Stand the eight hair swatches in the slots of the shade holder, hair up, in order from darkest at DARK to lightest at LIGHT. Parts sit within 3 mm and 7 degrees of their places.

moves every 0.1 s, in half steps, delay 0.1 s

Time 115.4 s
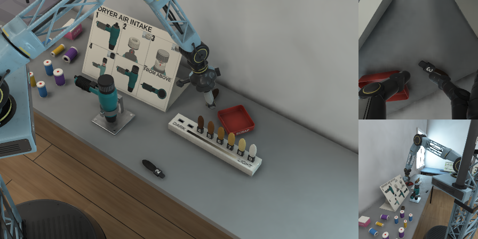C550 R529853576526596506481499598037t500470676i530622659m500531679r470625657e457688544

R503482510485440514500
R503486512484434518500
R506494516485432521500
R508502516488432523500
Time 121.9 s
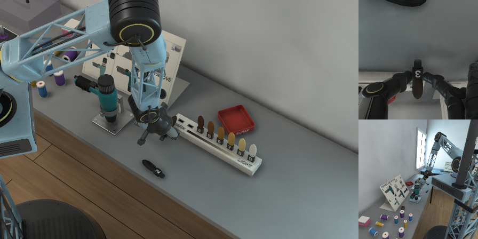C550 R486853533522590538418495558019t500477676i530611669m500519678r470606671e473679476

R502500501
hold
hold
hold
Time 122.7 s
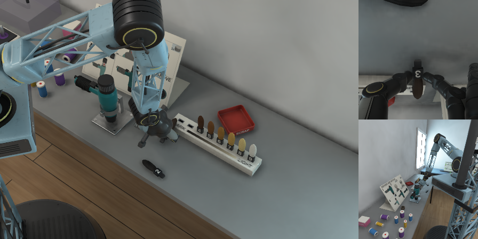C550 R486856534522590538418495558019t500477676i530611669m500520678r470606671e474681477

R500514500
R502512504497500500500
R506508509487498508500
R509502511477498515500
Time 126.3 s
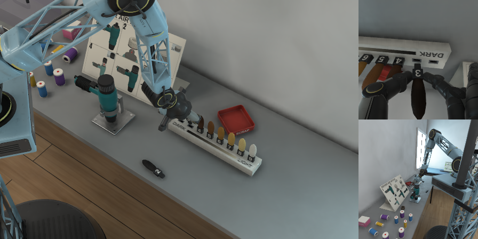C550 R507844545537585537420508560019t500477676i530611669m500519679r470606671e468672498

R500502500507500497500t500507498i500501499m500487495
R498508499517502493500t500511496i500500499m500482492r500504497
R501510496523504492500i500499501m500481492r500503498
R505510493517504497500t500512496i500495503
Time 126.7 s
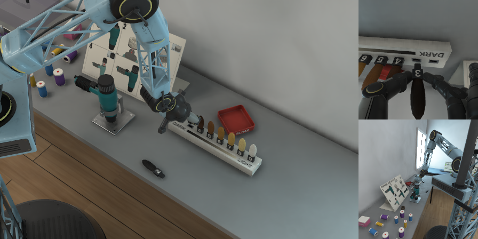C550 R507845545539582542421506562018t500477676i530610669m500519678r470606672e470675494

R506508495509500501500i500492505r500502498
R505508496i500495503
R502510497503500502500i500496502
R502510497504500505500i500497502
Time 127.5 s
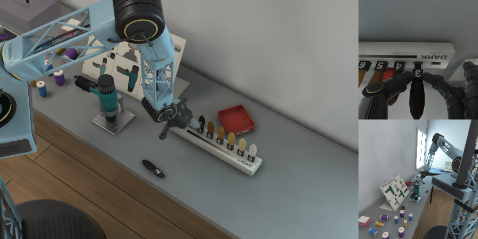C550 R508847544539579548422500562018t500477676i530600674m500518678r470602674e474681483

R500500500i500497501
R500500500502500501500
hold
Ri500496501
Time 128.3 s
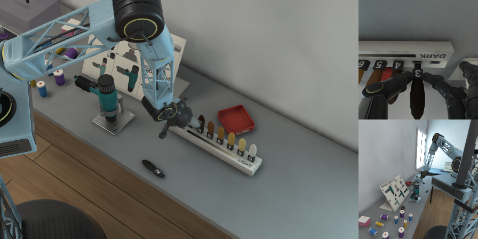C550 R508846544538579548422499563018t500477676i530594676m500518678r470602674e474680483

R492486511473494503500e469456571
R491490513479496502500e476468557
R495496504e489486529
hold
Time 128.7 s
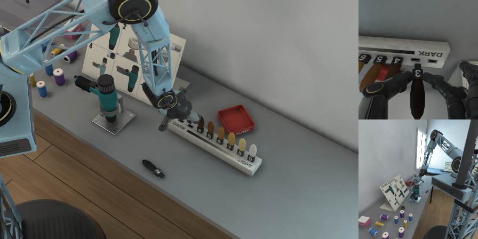C550 R507845546535586538420507559018t500477676i530594676m500518678r470602674e469674492

hold
hold
hold
R501502498500502500500
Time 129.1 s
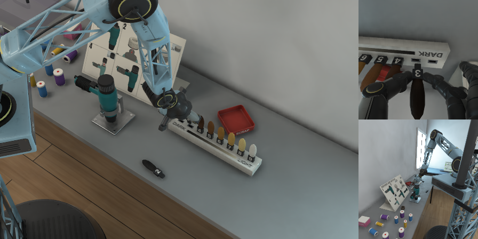C550 R507844545535586538420507560018t500477676i530594676m500518678r470602674e469673493

R501504498502504497500
R500508497502504494500
R502510494502502497500
R505510493503500500500
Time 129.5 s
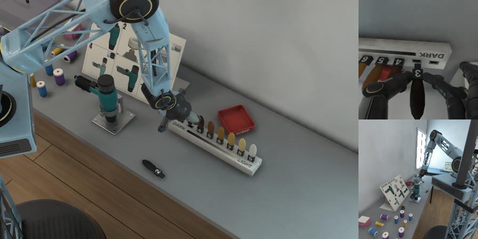C550 R507845545538584538421508561018t500477676i530594676m500518678r470602674e469674494

R505508493503500502500
R502508497505500503500
R501508498504500505500
R502510497504500505500
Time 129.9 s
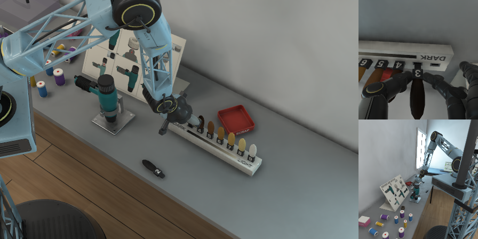C550 R507847544537584540421505562018t500477676i530594676m500518678r470602674e471677490

R504510498502500504500
R501512498503500507500
R501512498501500508500
R502510497501500508500
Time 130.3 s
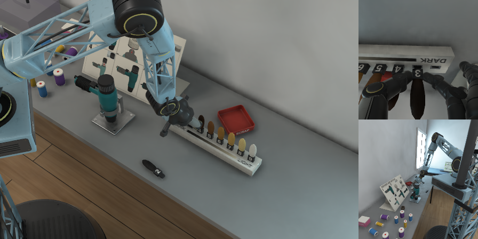C550 R508850544533585541421501562018t500477676i530594676m500518678r470602674e473679486

R503506500
hold
hold
hold
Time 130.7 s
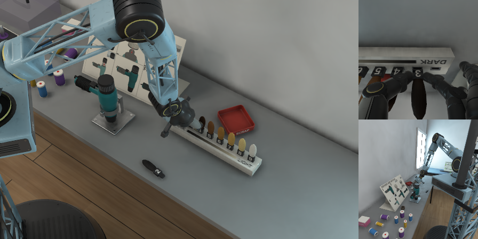C550 R508850544531586541421499562018t500478675i530594676m500519678r470602674e474681483

hold
hold
R500500500500500500500
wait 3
R500500500
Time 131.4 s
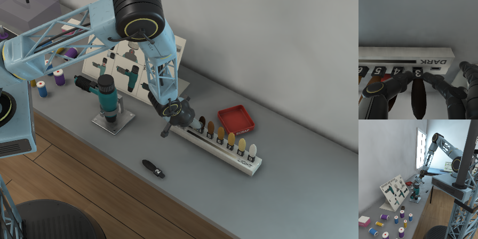C550 R508850544531586541421499562018t500478675i530594676m500519678r470602674e474680483

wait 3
Rt500508497m500486495r500505497
Rt500503499m500495498r500502499
Rt500499500m500501500r500501500
hold
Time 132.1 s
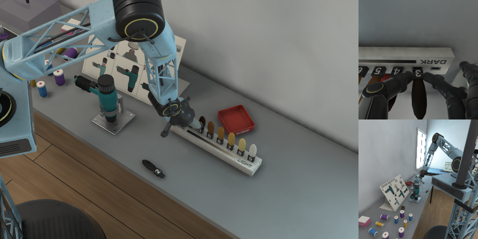C550 R508850544531586541421499562019t500477675i530594676m500520678r470603673e474680483

Rt500498500
Rm500500499r500499501
Rt500496500i500506498m500502499r500503498
Rm500503499r500504498
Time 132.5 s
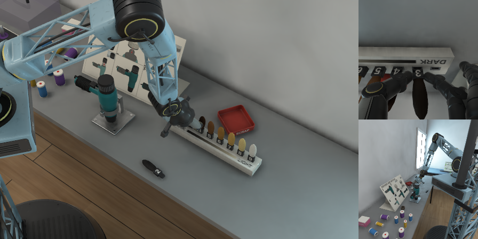C550 R508850544531586541421499562021t500477675i530594676m500522678r470603673e474680483

Rt500495501m500503500
R498502499t500495501i500501499m500501500
R497504498t500495501
R493504493499500502500t500495501
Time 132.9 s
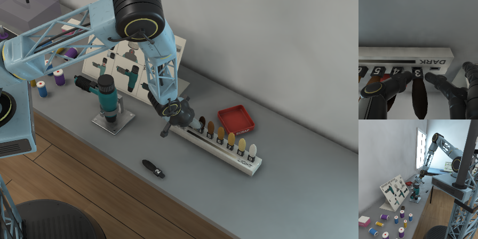C550 R508850544531586541421499562025t500475675i530599674m500524678r470606672e474680483

R492502487t500495501
R492494484
R490486486500498500500t500494501i500506497m500503501r500504497
R489478485498494499500i500515491m500504500r500511492
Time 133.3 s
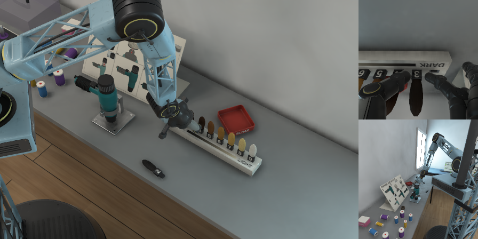C550 R506850541531586541421499562029t500472676i530599674m500524678r470607671e474680482

R486476482493490495500t500498500i500519488
R480476473481482492500t500501500i500517488m500502500r500511491e472456539
R471476465470474491500i500512491r500509492
R469480458464470492500r500507494
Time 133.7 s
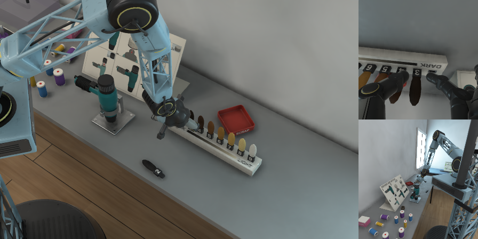C550 R503845536530588536416507554036t500469676i530619662m500528678r470618663e470674484

R471484457463470493500i500504497r500505496e453454599
R475490460464472496500r500503498e457466595
R475494460462470498500e456474599
R472498450457458501500e456482596
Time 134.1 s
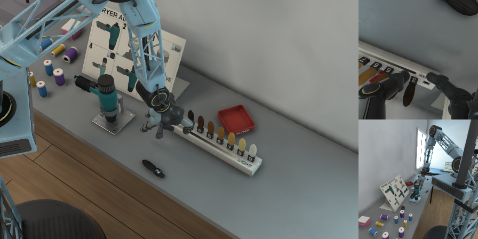C550 R497843528528594521407521531035t500470676i530624657m500528678r470625657e462664501

R470498439454444506500e459488589
R468504431453434513500
R467510430457432519500
R469520433468434521500i500501500
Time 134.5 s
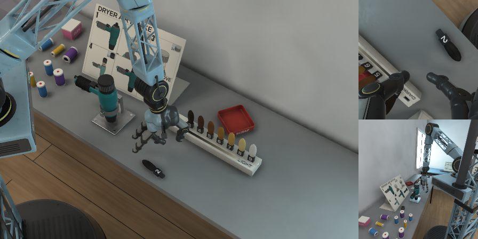C550 R490843515519598502403519485035t500470676i530624657m500528678r470624658e455662515

R468524438481438523500
R470528442492446521500
R473530449500452520500
R474534457506458516500
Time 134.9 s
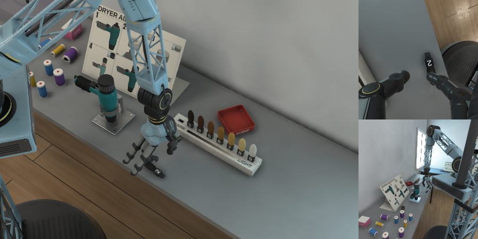C550 R484848503505600495416502445035t500470676i530624657m500528678r470624658e460664507

R480530466506466512500
R486524478504474508500e524524436
R491516491502484504500e515516462
hold
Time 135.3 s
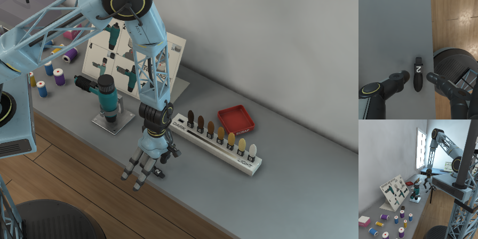C550 R480854497498600499431498427035t500470676i530624658m500528678r470624658e467669490

hold
R500498500500500500500
hold
R498502499
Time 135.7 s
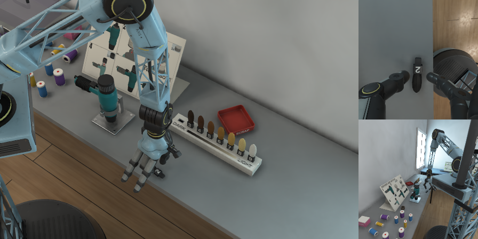C550 R480854497498600499432498426035t500470676i530624658m500528678r470624658e468670488

R497512500501500498500
R496520502
R498524503t500501500m500499500
R499524502t500502500m500498500
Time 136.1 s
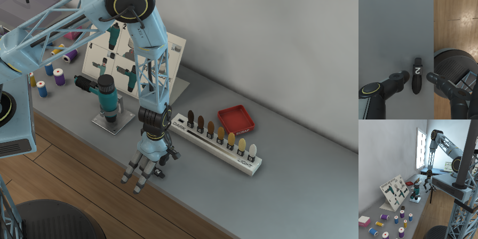C550 R479857497499600500432499426035t500470676i530624658m500528678r470624658e469672491

R500518500t500503499i500499500m500496499r500499500
R500514500t500501500i500501499m500500501r500501499
R500508500t500501500m500499500
R500506500t500503499i500502498m500495499r500502498
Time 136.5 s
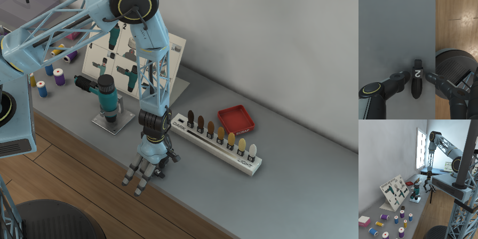C550 R479860497499600500432499426031t500472676i530621660m500526678r470621660e470676495

Rt500501500i500503497m500499500r500503497
Rt500502500i500502498m500496499r500502498
Rt500500501i500505496m500502501r500505496
Rt500501501i500504496m500499501r500504496
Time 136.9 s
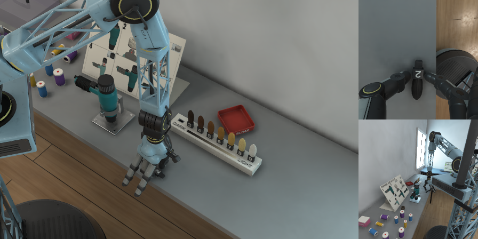C550 R479861497499600500432499426027t500473675i530621661m500523678r470621660e470676496

Rt500504500m500496500
Rt500505500m500495500
Rt500505500m500495500
Rt500505500
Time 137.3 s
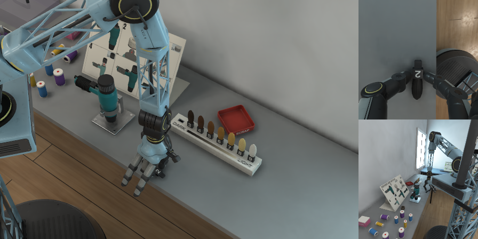C550 R479861497499600500432499426022t500475676i530624657m500521678r470625657e470676496

Rt500502499i500499501m500496498r500499501
Rt500504498i500495505m500492497r500495505
Ri500493506r500493506
Rt500505499i500493506m500492498r500493506
Ri500492506m500493498r500492506
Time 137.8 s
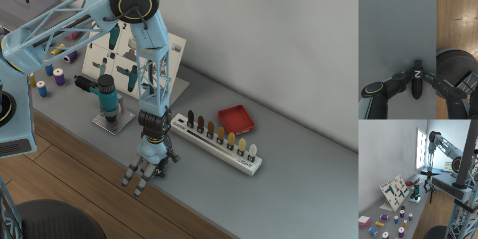C550 R479861497499600500432499426020t500476676i530621660m500519678r470622660e470676496

Ri500492506r500492506
Ri500492506r500492506
Ri500492505r500492505
Ri500494504r500493504
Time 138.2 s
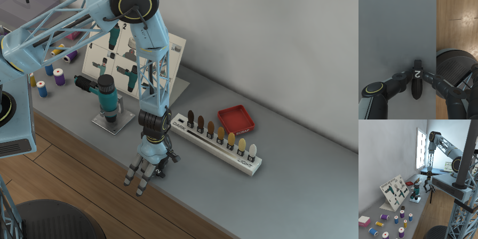C550 R479861497499600500432499426019t500476676i530611668m500519678r470611668e470676496

R498500499
R498498499i500495503r500494503
R498492499t500506498i500497502r500494503
R500482500
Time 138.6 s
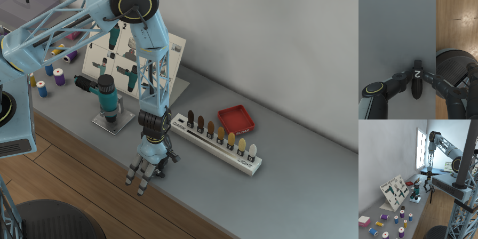C550 R479860497499600500432499426019t500476676i530605672m500519678r470604672e470676495

R500476503500506500500
R500474507500516500500e489476477
R502466521504532498500e482470484
R501456540508550496500e473460496
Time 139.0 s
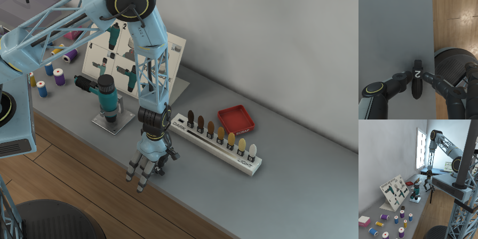C550 R479856498499600500429499430019t500476676i530604672m500519678r470600674e468672493

R499454560516566494500e470458511
R499460573523572492500e473464520
R502472580532578493500e482478514
R503482581536580494500e493492503
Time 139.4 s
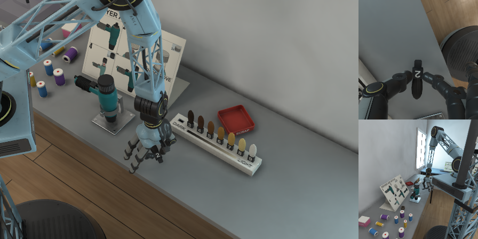C550 R479848508504600508407507463019t500476676i530604672m500519678r470600674e463664495

R506494578538578498500e510512483
R509508573540574502500e528530468
R512522570540570506500e540548457
R513532561536564508500e545562454
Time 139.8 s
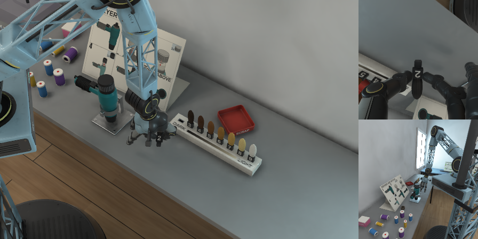C550 R481846525516595527403511521019t500476676i530604672m500519678r470600674e464666494

R513534544527550510500e541558460
R510530524516532509500e530546472
R505520511508516506500e519528484
R500510503503506502500e509514491
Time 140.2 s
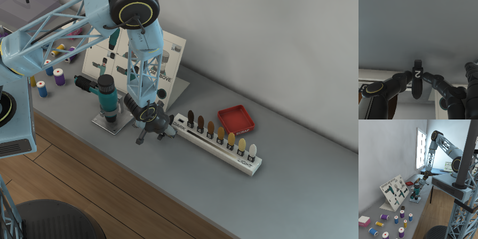C550 R483852535522590537416498555019t500476676i530604672m500519678r470600674e471676488

Re503504495
hold
hold
R497512500
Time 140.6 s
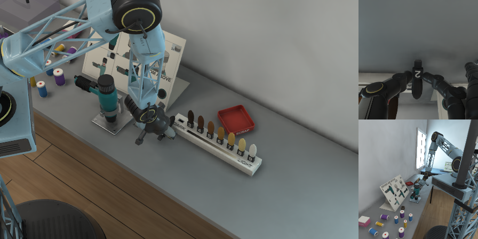C550 R483853535522590538418496557019t500476676i530604672m500519678r470600674e472677487

R497522500
R499524502
R502518501
R502514501
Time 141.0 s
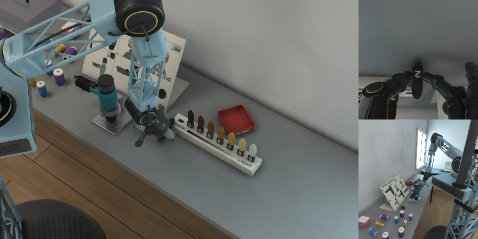C550 R483857535522590538418496557019t500476676i530604672m500519678r470600674e474681488

R502514504
R505508506490500507500
R507502510478500516500
R512498518465500524500
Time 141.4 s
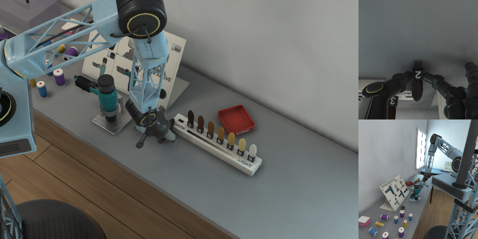C550 R484859535519592534418496557019t500477675i530604672m500520678r470600674e473680494

R514498522459500530500
R515496523455498532500
R515496520452498532500
R515496520452500532500
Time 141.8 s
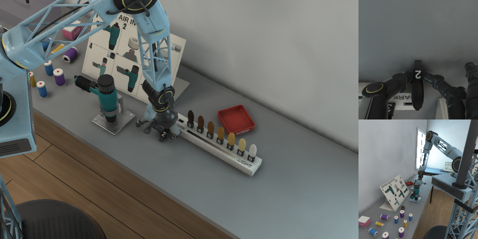C550 R485859538502599512418495557019t500477675i530604672m500520678r470600674e468677509

R513498519452500532500e476546613
R510500517457500529500e481556602
R507500515463500525500e486556581
R506498509477500515500e495542548
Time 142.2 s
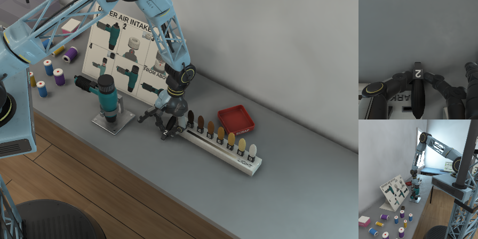C550 R488859541481597482419495558019t500477675i530604672m500520678r470600674e464685530

R503500502488500506500e498522523
R498494499
R493490493
R494484491502500497500
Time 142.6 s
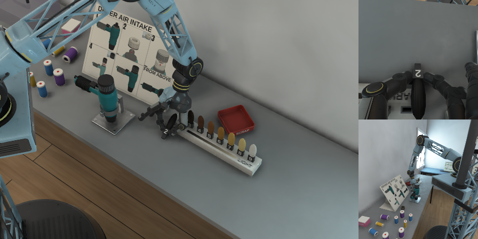C550 R488858542475593472419496559019t500477675i530604672m500520678r470600674e463690535

R494482491507500493500e485468497
R496476492517500483500e478444482
R496470492531500471500e476420458
R500464493540500462500
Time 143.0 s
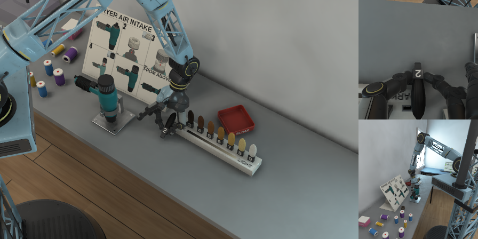C550 R487855540480595477419497558019t500477675i530604672m500520678r470600674e460683534

R505460496544498460500
R509462504544498460500
R513464512544500460500
R517468517545500458500
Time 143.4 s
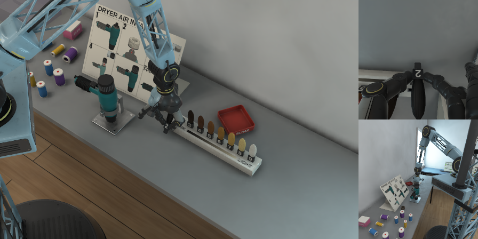C550 R489847541510599508419504558019t500477675i530604672m500520678r470600674e457666517

R523480526546498459500
R530494534547498462500
R530506534539498469500e557556435
R523512529528498478500e546556459
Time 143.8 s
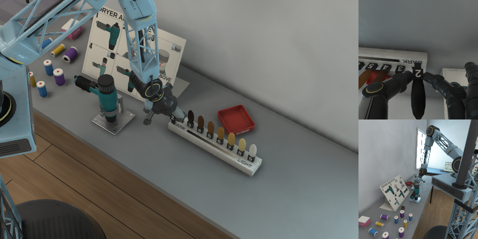C550 R494843546533588533420507560019t500477675i530604672m500520678r470600674e463668506

R513512519517498487500e531540478
Re515522489
hold
R498502499501500498500
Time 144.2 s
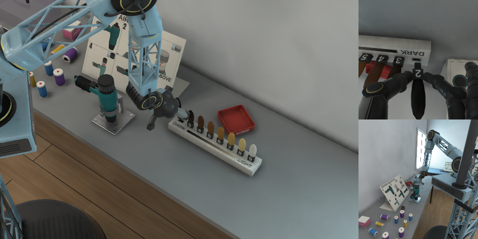C550 R497844551541580544420508560019t500477675i530604672m500520678r470600674e469675501

hold
hold
R502500501i500501499m500489496r500501500
R503502502504504501500t500509497i500500499m500483493r500501500
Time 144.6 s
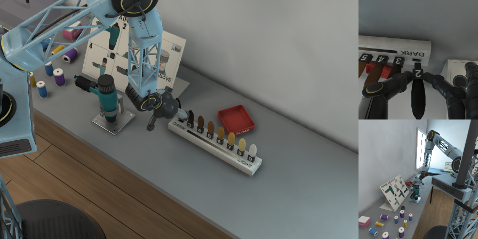C550 R497845550542579545420508560019t500477675i530604672m500520678r470600674e469676501

R505508503507506500500t500511496i500499500m500481492r500498501
R506510499506506502500i500496502r500496502
R505508496503502502500i500493503m500482493r500496502
R503508495503500502500i500493503r500496502
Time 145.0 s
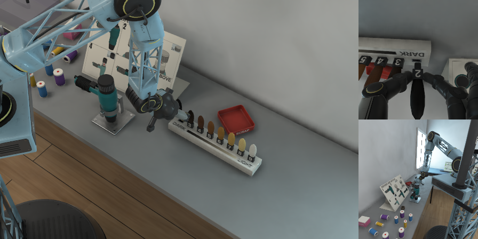C550 R498846551543578546422506563018t500477675i530603672m500519678r470599674e471678500

R503510495505500503500i500494502
R504510498504500505500
R503508500502500504500
R501508498502500504500
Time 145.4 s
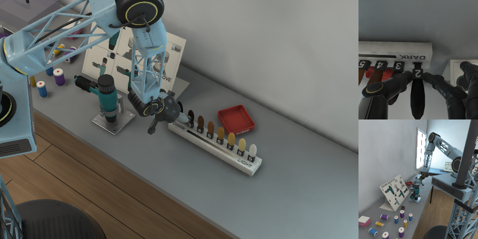C550 R499848550541578548422502563018t500477675i530595676m500519678r470596676e473680496

R502510497504500505500
R501512496504500505500
R502514497504500505500
R501510498e511516471
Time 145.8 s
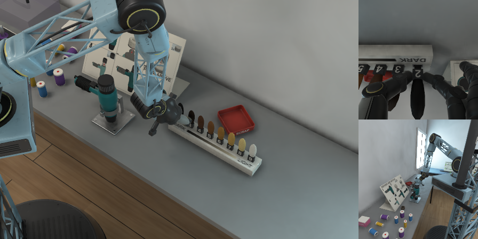C550 R499850550538578549422498563018t500477675i530595676m500519678r470596676e475683491

R500500500500500500500e500500500
hold
hold
hold
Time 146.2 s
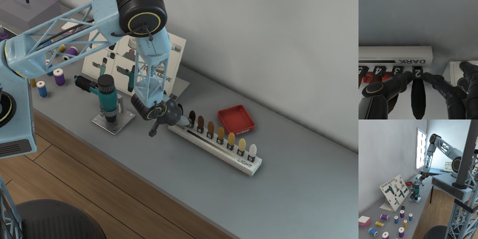C550 R499850550538578549422498563018t500477675i530595676m500519678r470596676e475683491

hold
hold
hold
Rt500510497i500500501m500483494r500499500
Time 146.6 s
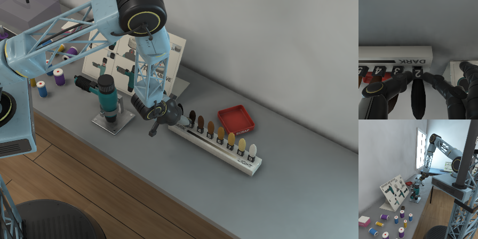C550 R499850550538578550422498563018t500477675i530595676m500519678r470595676e474683491

Rt500505499m500492498
Rt500499500i500499500m500499500r500501500
Ri500499500m500501500r500501500
Rt500499500
